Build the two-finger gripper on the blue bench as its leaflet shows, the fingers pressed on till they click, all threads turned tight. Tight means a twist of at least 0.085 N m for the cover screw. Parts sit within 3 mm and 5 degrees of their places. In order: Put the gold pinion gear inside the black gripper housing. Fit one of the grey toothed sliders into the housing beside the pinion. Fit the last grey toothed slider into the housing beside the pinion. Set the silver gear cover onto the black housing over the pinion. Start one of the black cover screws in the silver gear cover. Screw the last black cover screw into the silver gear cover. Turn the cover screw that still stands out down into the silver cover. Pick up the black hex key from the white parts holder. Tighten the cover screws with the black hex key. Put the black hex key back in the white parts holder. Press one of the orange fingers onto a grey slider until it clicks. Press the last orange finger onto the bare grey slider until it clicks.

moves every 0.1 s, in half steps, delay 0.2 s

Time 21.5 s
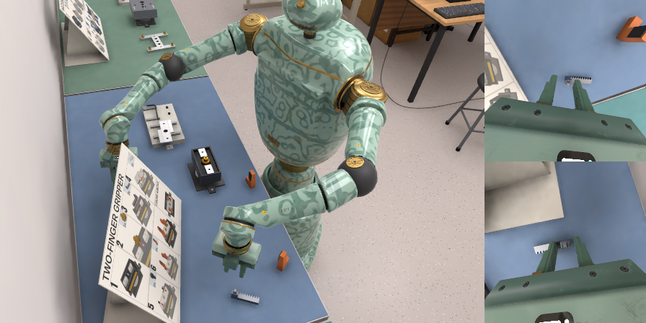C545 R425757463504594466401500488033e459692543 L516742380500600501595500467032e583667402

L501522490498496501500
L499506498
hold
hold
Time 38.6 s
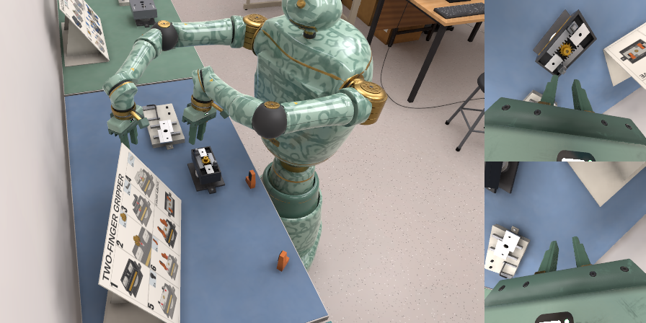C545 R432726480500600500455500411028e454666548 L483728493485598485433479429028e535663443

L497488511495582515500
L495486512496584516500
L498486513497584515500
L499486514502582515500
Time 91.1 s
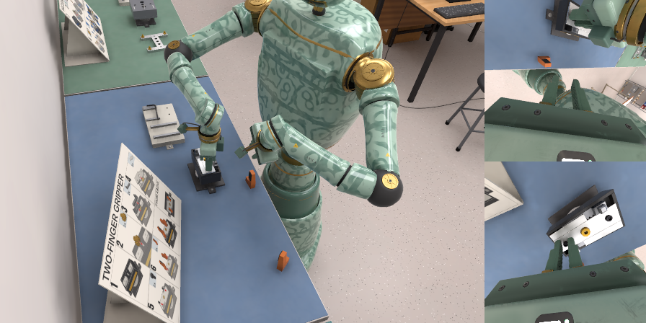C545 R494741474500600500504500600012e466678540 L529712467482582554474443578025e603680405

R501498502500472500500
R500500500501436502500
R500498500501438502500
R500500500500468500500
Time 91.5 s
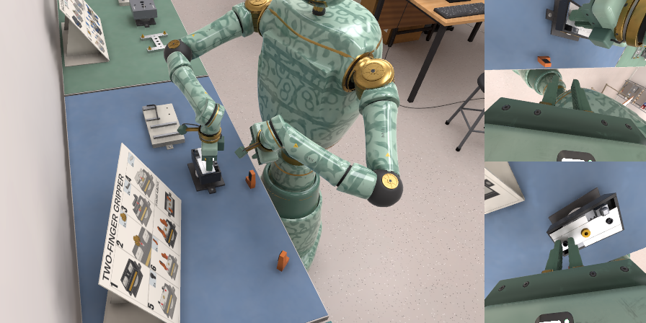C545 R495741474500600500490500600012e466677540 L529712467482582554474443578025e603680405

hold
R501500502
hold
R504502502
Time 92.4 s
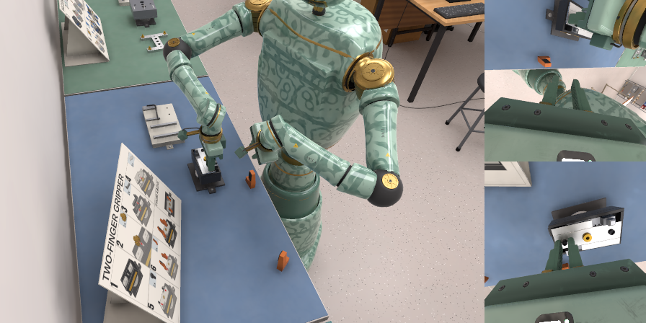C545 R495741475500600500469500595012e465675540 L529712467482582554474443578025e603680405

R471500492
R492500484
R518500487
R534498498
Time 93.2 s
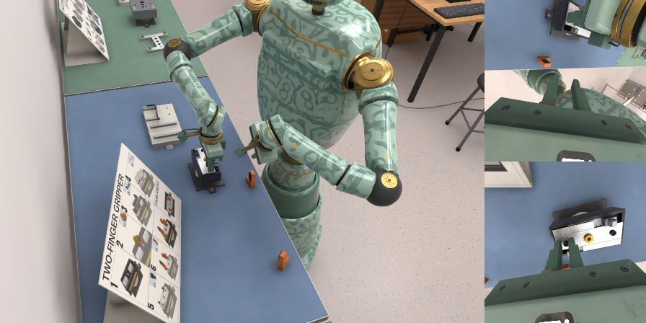C545 R496741474499600501469499595012e466675538 L529712468482582554474443578025e603680405

R470500490
R491500482
R518500487
R534498498
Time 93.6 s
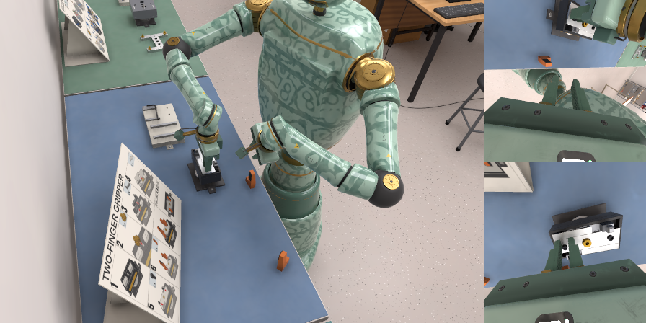C545 R492741474500600500469500595012e465675540 L530712467482582554474443578025e603680405

R531498512
R510498520
R483498515
R466500502
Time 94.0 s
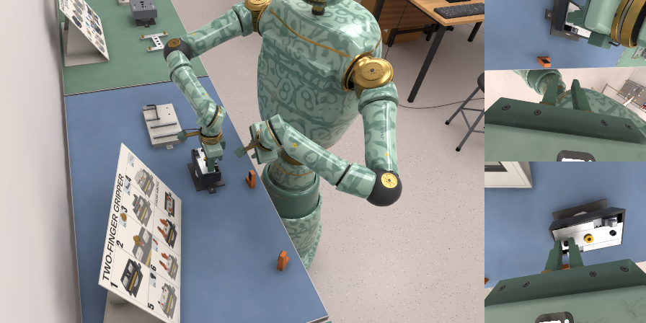C545 R496741474499600501469499595012e466675538 L529712468482582554474443578025e603680405

R470500490
R494500483
R518500487
R534500498
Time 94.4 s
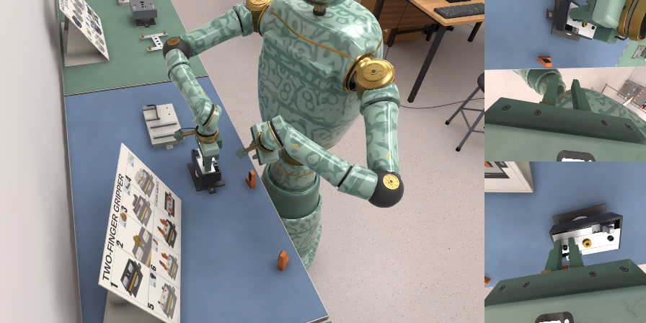C545 R492741474500600500469500595012e465675540 L529712467482582554474443578025e603680405

R531498512
R510498520
R483498515
R466500502
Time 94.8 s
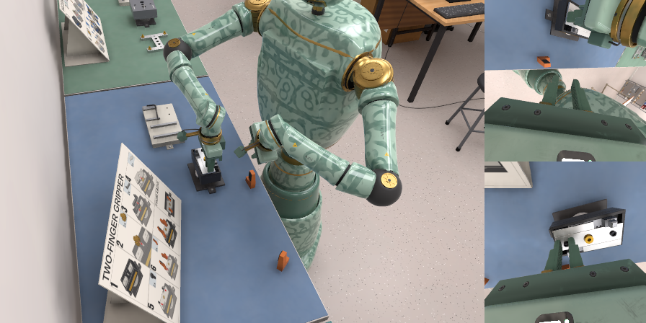C545 R496742474499600501469499595013e466675538 L529712468482582554474443578025e603680405

R473500490
R494500483
R518498487
R532498499
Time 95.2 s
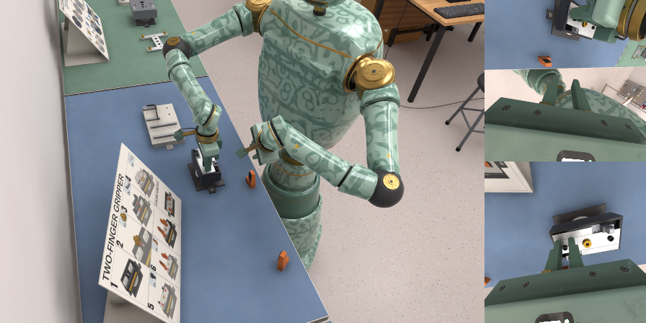C545 R492741474500600500469500595012e465675540 L529712467482582554474443578025e603680405

R530498510
R510498520
R486498516
R466500502
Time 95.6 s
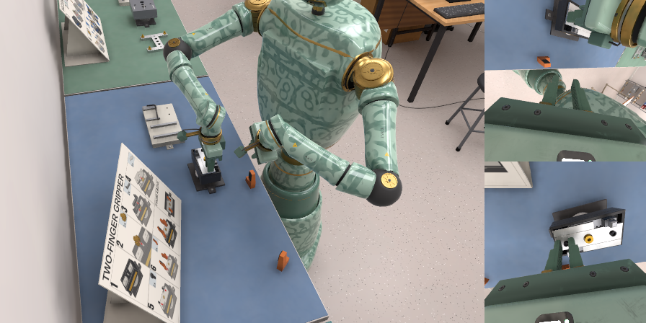C545 R496742474499600501469499595013e466675538 L529712468482582554474443578025e603680405

R470500490
R491500482
R519500486
R534498498
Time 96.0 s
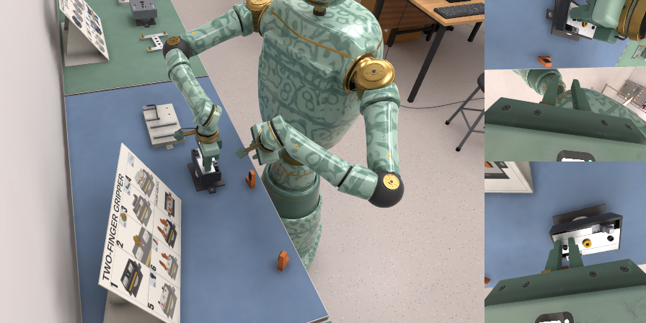C545 R492741474500600500469500595012e465675540 L529712467482582554474443578025e603680405

R532498514
R512498521
R486498516
R466500502
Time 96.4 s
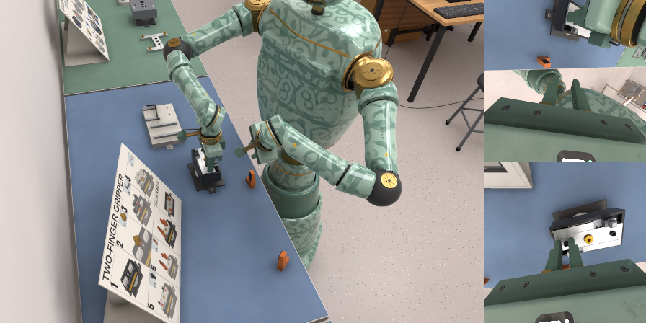C545 R495742474499600501469499595012e466675538 L529712468482582554474443578025e603680405

R470500490
R491500482
R518500487
R534498498
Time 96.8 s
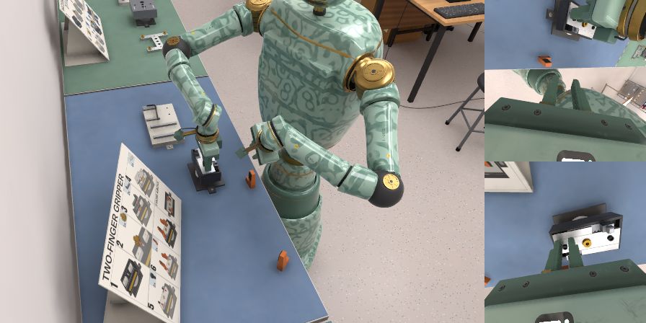C545 R492741474500600500469500595012e465675540 L529712467482582554474443578025e603680405

R532498514
R510498520
R485498514
R466500502
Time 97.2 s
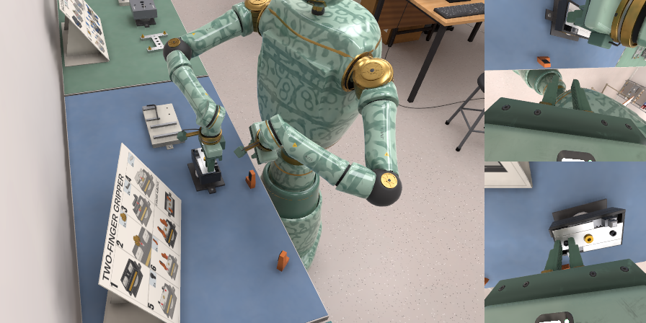C545 R496741474499600501469499595012e466675538 L529712468482582554474443578025e603680405

R472500492
R493500481
R514500485
R534500498
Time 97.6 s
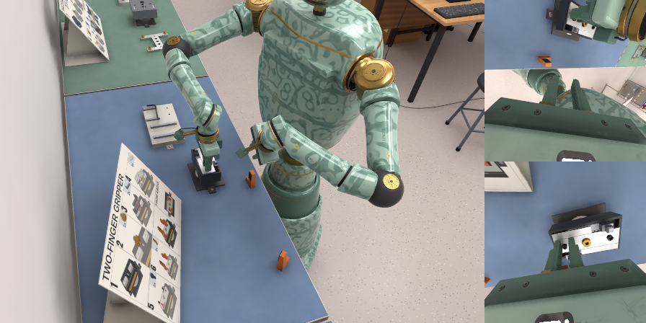C545 R493741474500600500468500595012e465674540 L530712467482582554474443578025e603680405

R531500512
R512498521
R486498516
R466500502
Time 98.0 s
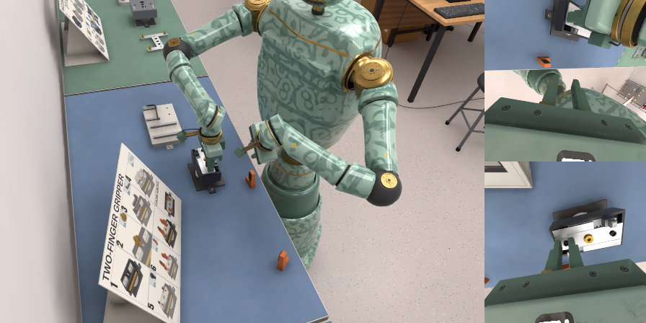C545 R495741474499600501469499595012e466675538 L529712468482582554474443578025e603680405

R470500490
R489500481
R515500486
R534500498
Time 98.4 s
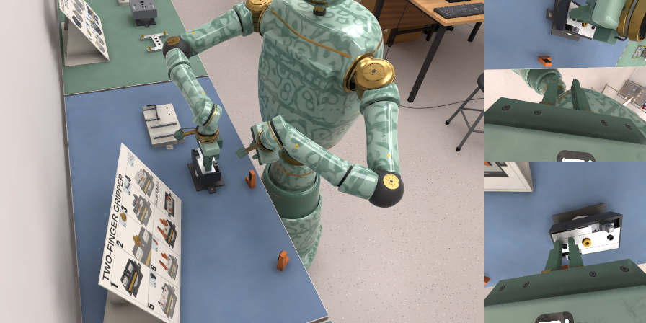C545 R493741474501600500469500595012e465674540 L530712467482582554474443578025e603680405

R528498504
R508498505
R496498505
hold
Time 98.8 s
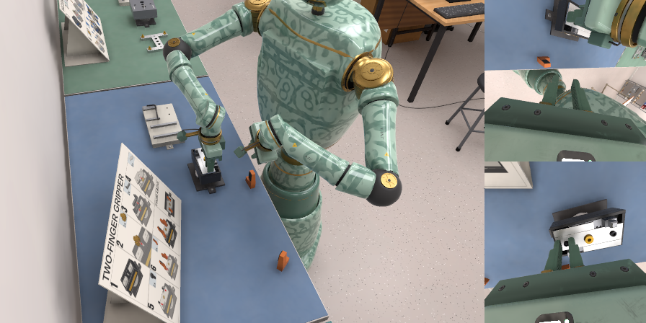C545 R495742474499600501469499595013e466674538 L529712468482582554474443578025e603680405

hold
hold
R500490500
R498480501
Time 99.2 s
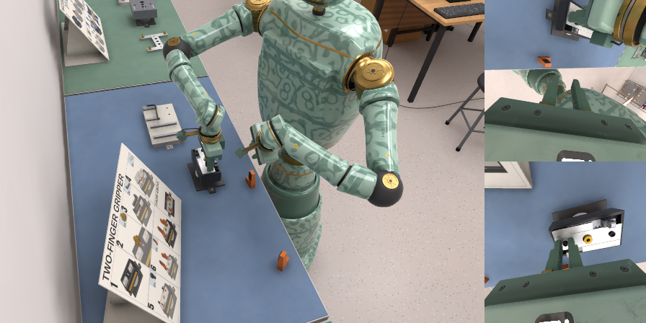C545 R495741474500600500469500595012e465674539 L529712467482582554474443578025e603680405

R495464508500496500500
R490452518500492500500
R474450542500478500500
R454460567500464500503
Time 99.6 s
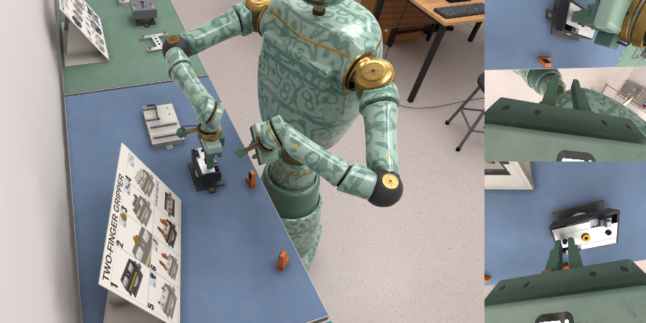C545 R494738475500600500468500595012e464672540 L529712467482582554474443578025e603680405

R442478589500454500500
R435496598500450500500
R431508603500446500500
R431516605501446502500
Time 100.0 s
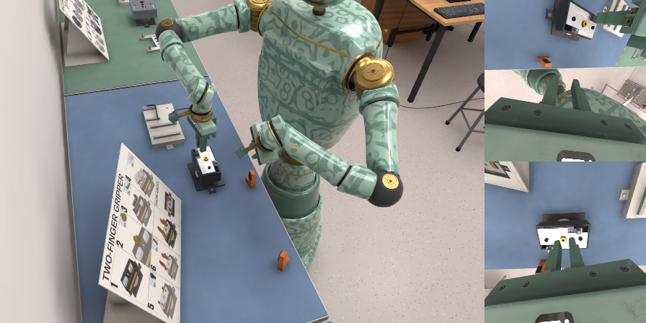C545 R486729487500600499448500585015e458665553 L529712467482582554474443578025e603680405

R432518604503446501500
R431520605503444501503
R429520606501444502500
R431520605500446500500
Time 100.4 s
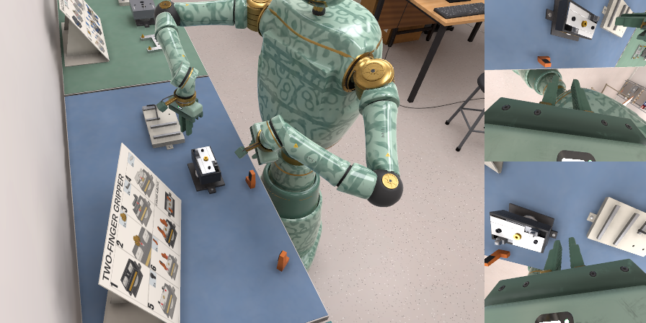C545 R472732508500600499419500559015e455661577 L529712467482582554474443578025e603680405

R429520604500446500500
R432520600501446502500
R435522598501448502500
R437526592501452502503
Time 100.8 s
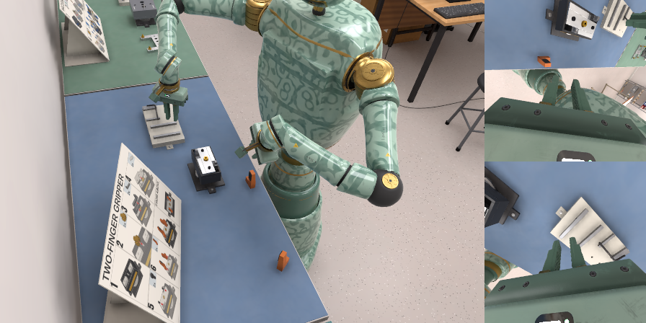C545 R457736530500600499403501523018e459659599 L529712468482582554474443578025e603680405

R445532583501456502500
R452538571501462502500
R468540547501474502500
R482538525501486502500
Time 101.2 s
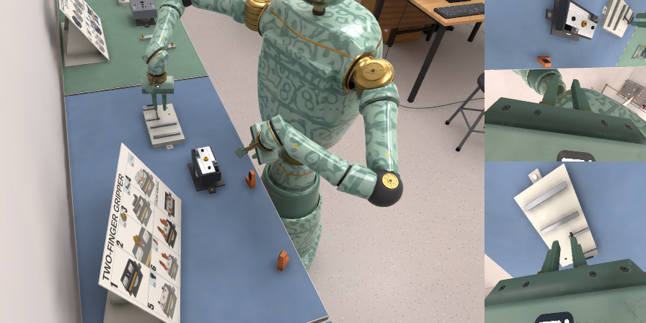C545 R444742550500600499401500488021e465658613 L529712468482582554474443578025e603680405

R492524510500494500500
R499508503
hold
hold
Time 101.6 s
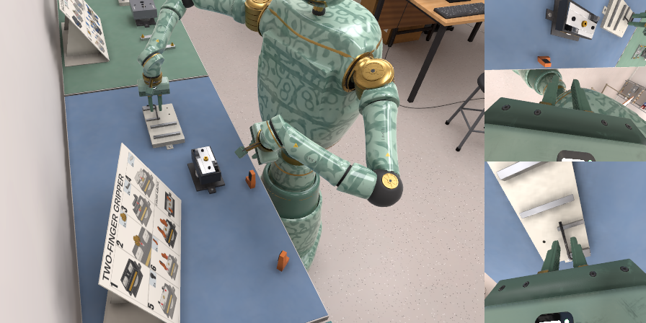C545 R440750557500600500403500475021e466660615 L529712467482582554474443578025e603680405

hold
hold
R502510499
R503522501501500502500
R503526501
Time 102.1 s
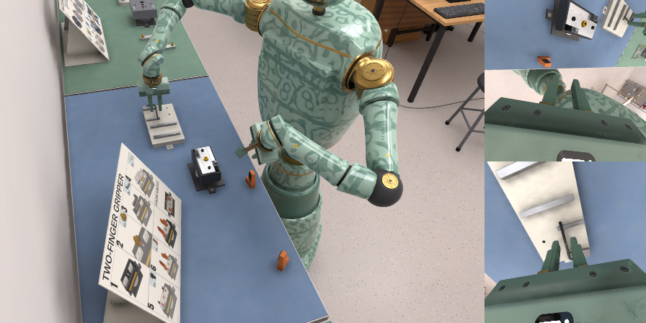C545 R440750557500600500403500475021e466660615 L529712468482582554474443578025e603680405

R503522501
R502512499
hold
R500500500
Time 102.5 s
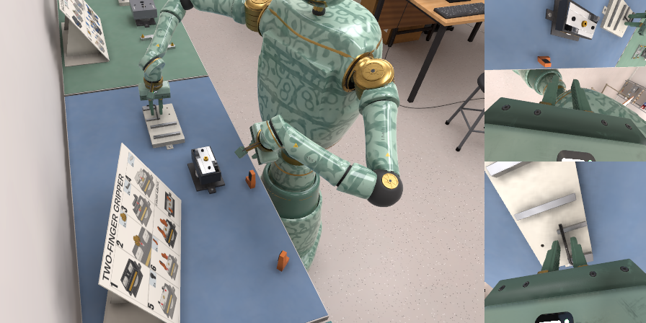C545 R440754557500600500403500475021e465662613 L529712468482582554474443578025e603680405

hold
R500500500500500500479
hold
hold
R501498502
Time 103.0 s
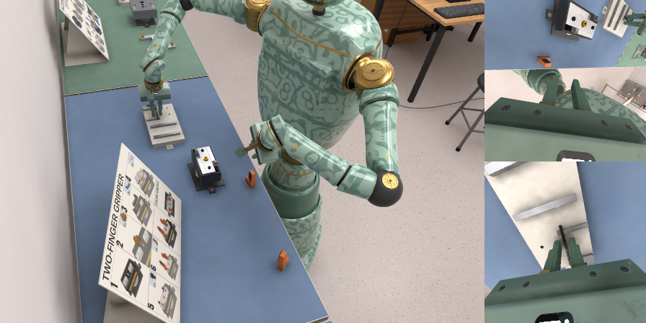C545 R440755557500600500403500475005e465662613 L529712468482582554474443578025e603680405

hold
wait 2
R500492500 L483500515
R501482497501502497500 L464500533
R509472488501514490500 L440502555
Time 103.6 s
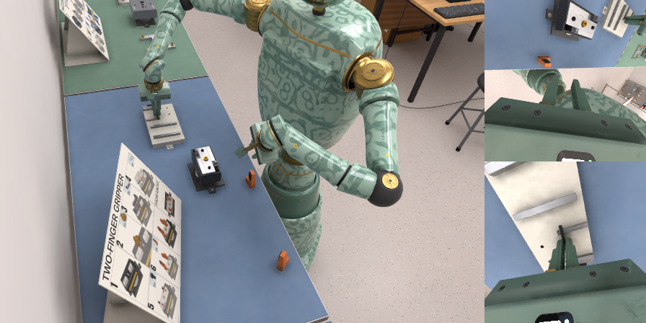C545 R440755557500600500403500475004e465662613 L529712468482582554474443578025e603680405

R522466475503530482500 L423502570
R537460457503548470500 L412502579
R545456443501560460500 L409502581
R548454433495566454500 L409504581
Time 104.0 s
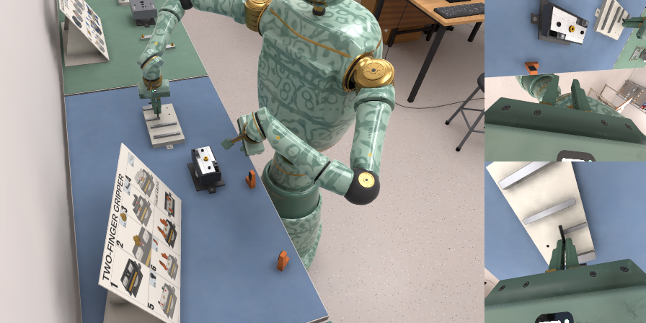C545 R442750554506600501401506486004e465661612 L518712478482582554474443578025e587682409

R549456430491568454500e492500484 L410504583
R548456429485570455500 L417506579
R547456427478570460500 L424510574
R544458426473570463500 L432516569
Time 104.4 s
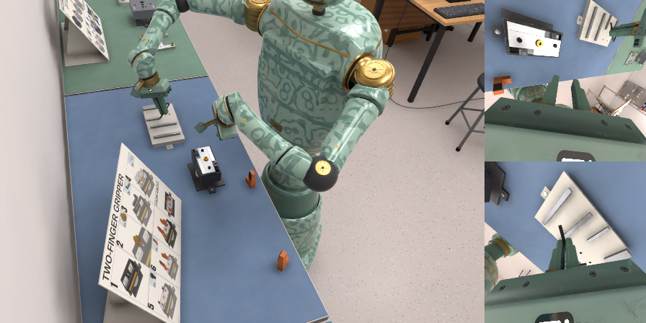C545 R452741541533594489411535529004e462661607 L499713494483582554474443578025e565684421

R539458425469568465500 L442522563
R536458424464570468500 L457526549
R533462426463568473500 L474526534
R526476442468556482500 L490516518
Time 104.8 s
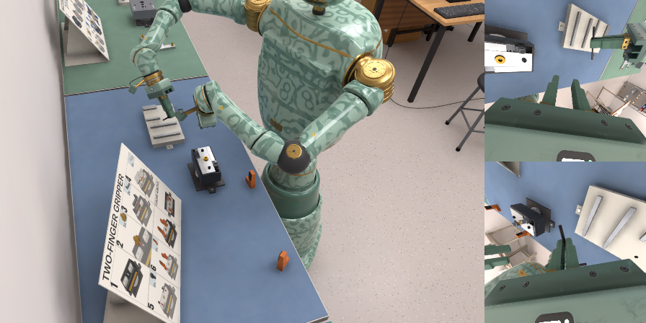C545 R460732525543578455447563557004e465663611 L485717509483582555474443578025e551685435

R517492459475542489500
R508500479485524495500
R503500493
R500500500498502501500
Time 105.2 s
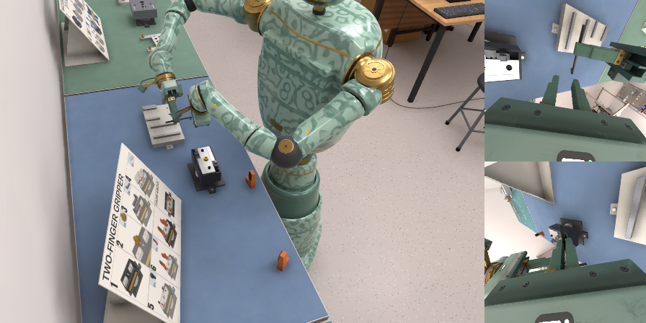C545 R466728513529560425480580556004e468665617 L481720514482582555474443578025e548687440

hold
L502500499
hold
hold
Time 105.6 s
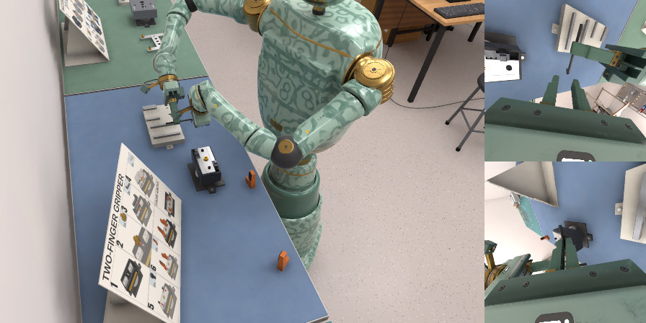C545 R466728512526557422482582555004e469666618 L481720514482582555474442578025e548687440

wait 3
L493512511500502500500
L484526524499502498500
L485534530
L489532525
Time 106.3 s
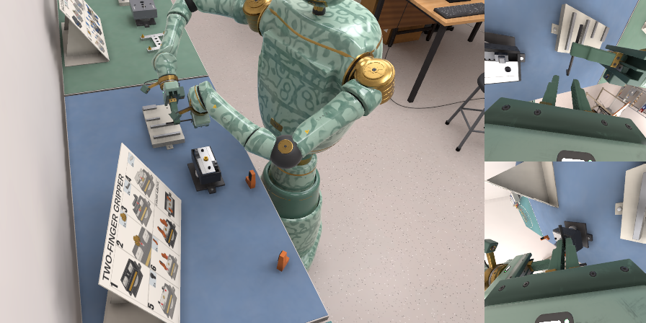C545 R466728512526557422482582555004e469666618 L480722515482582555475442578025e548687441

R502498499 L497520514
hold
hold
hold
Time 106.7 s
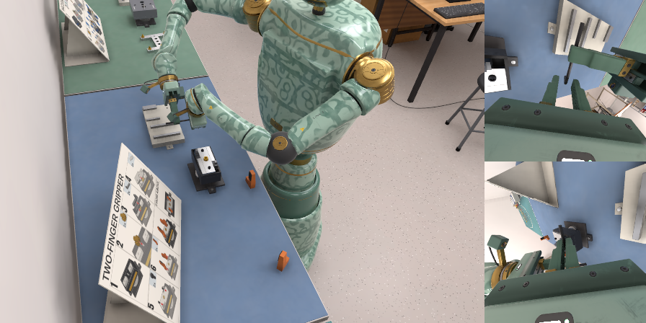C545 R466728512526557422482582555004e469666618 L478727519483582554474443578025e546690447

L500500500500500500475
hold
hold
hold
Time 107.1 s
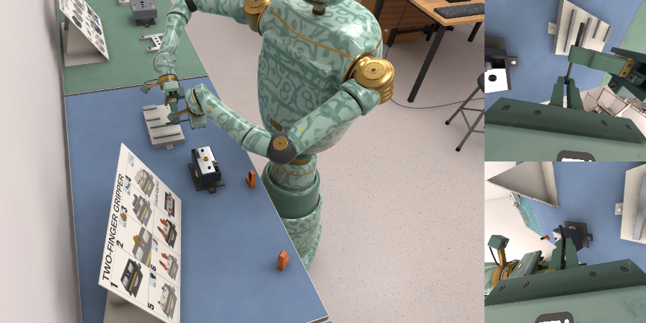C545 R466728512526557422482582555004e469666618 L478727519483582554474443578004e546690447

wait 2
R503498501500500500519
hold
R500500500
R500500500
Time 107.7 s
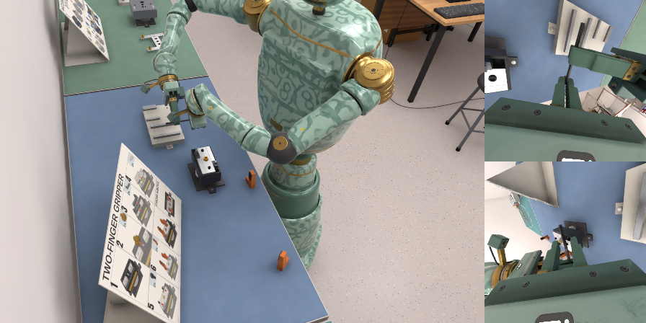C545 R466728512526557422482582555023e469666618 L478727519483582554474443578004e546690447

hold
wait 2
L507498481
L516498460498500501500
L524498436492502498500
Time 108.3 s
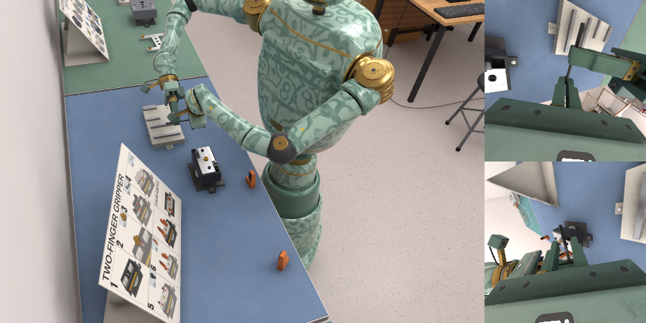C545 R466728512526557422482582555023e469666618 L478727519483582554474443578004e546690447

L532498418482504494500
L541496398468508489500
L549494384451512485500
L553494379440514482500
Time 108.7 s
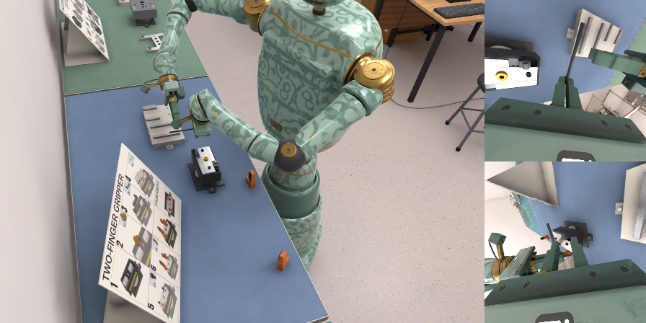C545 R466728512526557422482582555023e469666618 L484727505485587547475450583004e550688438

L552496382437514485500
L539506411451510488500
L524514443467506492500
L512512474484504496500
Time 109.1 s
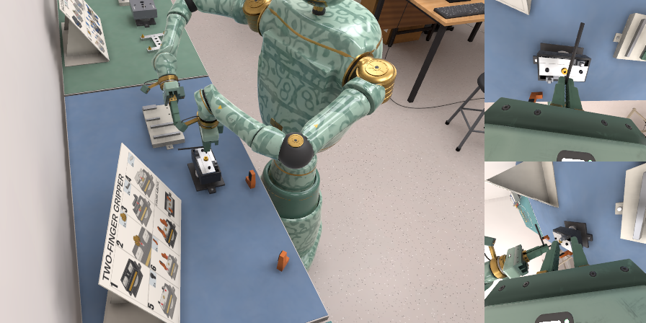C545 R466728512526557422482582555023e469666618 L494727481497599510480489597004e551674429

hold
hold
L500500500
L500502500
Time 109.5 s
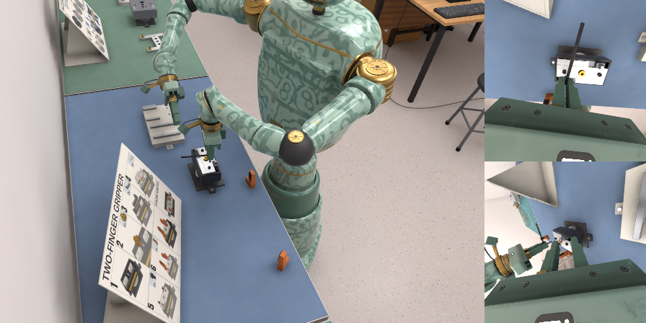C545 R466728512526557422482582555023e469666618 L496729476499600500482500598004e551671428

L499514498
L497526495501502497500
L500528496
L499520498500500500500
hold
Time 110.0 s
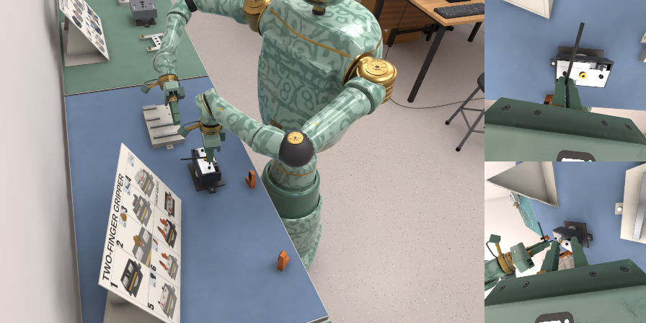C545 R466728512526557422482582555023e469666618 L495732475500600500482500598004e551673429

L500502500
hold
hold
L500500500500518500500
L500500500501536502500
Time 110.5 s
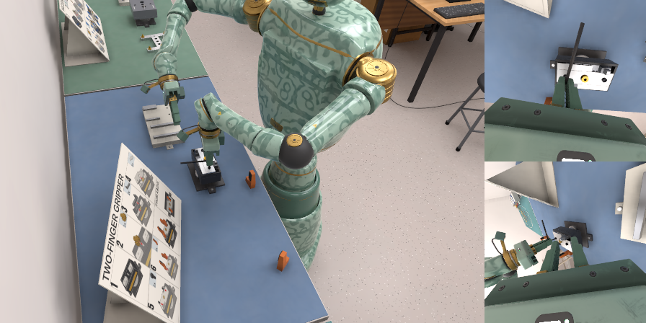C545 R466728512526557422482582555023e469666618 L495735475500600500482500598004e551675429

L500500500501544502500
L500500500500542500500
L500500500500544500500
L500500500500496500500
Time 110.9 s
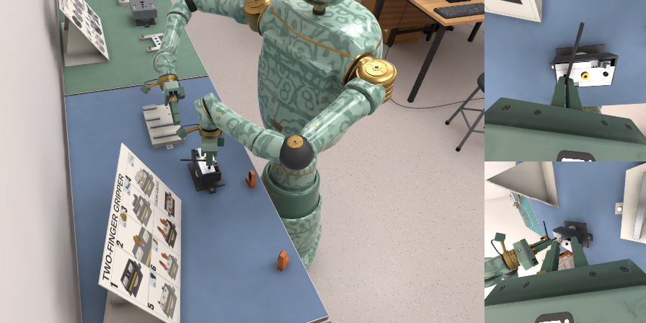C545 R466728512526557422482582555023e469666618 L495735475500600501502499600004e552676429

hold
hold
hold
hold
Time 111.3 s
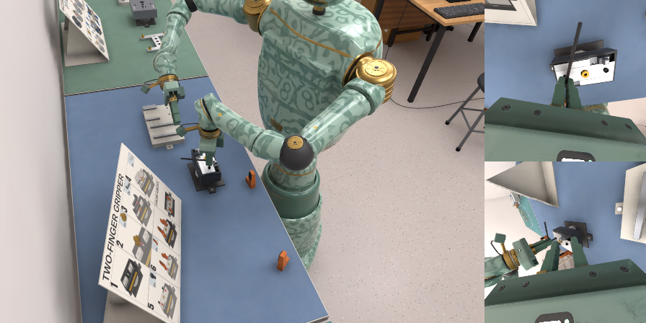C545 R466728512526557422482582555023e469666618 L495735475500600501508499600004e552676429

L500492500
L501484502
L499468505500488500500
L495458515500474500500
L491458527500450500500
